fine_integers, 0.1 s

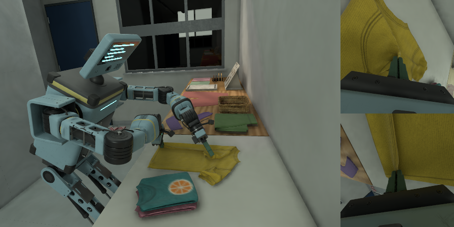R 418 57 28, 1 50 -87, 0 -87 -50, 3. L 688 -25 33, 52 -36 -77, 12 -87 48, 2. Base. Camera 724 -956 556, -22 92 -31, 97 21 -7
41752,5722,2759,-26230,8,-171,284,68772,-2484,3333,25770,3371,6902,210,0,0,0

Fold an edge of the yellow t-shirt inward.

41671,5222,2816,-26239,2,-164,591,68866,-2314,3073,25763,3383,6876,0,-14,-10,2
